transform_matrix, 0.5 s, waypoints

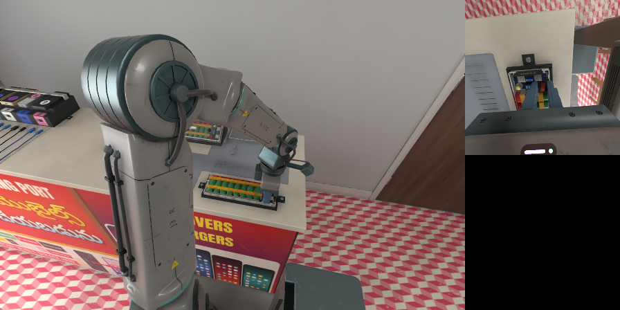R -69 -361 34, 2 0 -100, -1 100 0, 18. Base. Head -77 42. Camera -58 69 584, 16 -72 -68, -98 -22 0
matrix: -1.000 -0.008 0.018 -0.069 -0.008 1.000 0.003 -0.361 -0.018 0.003 -1.000 0.034; gripper: 0.018
base: 0.000 0.000 0.000
head: -1.351 0.742

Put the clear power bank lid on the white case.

matrix: -1.000 -0.001 0.010 -0.068 0.000 1.000 0.001 -0.366 -0.010 0.001 -1.000 0.051; gripper: 0.012
